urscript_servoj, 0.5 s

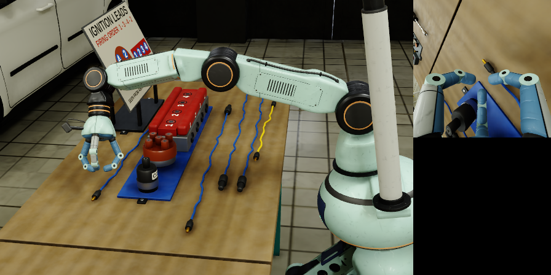R joints -2 58 35 35 83 77, 646 169 70, -9 57 -82, 12 -81 -58, 26, tips 0 -21 133, 18 11 133, -19 11 133. Torso joints 211. Base. Camera 109 1418 770, 17 -89 -42, -98 -17 -3
servoj([-0.0373, 1.0151, 0.6072, 0.6085, 1.4551, 1.3508])
rq_move(208)
set_thumb([0.000, -0.021, 0.133])
set_index([0.018, 0.011, 0.133])
set_middle([-0.019, 0.011, 0.133])
set_torso([0.211])
set_base([0.000, 0.000, 0.0000])

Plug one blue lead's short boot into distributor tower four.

servoj([-0.0525, 1.0154, 0.6895, 0.6232, 1.3569, 1.3289])
set_index([0.018, 0.011, 0.132])
set_base([0.000, 0.000, 0.0001])
